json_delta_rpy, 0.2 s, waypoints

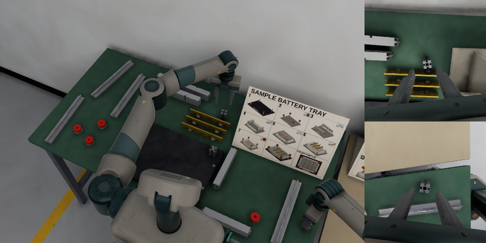R 414 -392 86, 0 0 -100, -96 28 0, 54. L 779 123 127, 0 0 -100, 19 -98 0, 54. Base. Camera -231 -223 1455, 50 29 -81, 45 -89 -3

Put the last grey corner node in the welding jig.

{"right": {"position": {"x": 0.2, "y": -3.1, "z": -13.3}, "rotation": {"roll": 0.1, "pitch": 0.1, "yaw": 0.0}}, "left": {"position": {"x": 0.7, "y": -1.8, "z": -13.1}, "rotation": {"roll": 0.1, "pitch": 0.1, "yaw": 0.0}}}
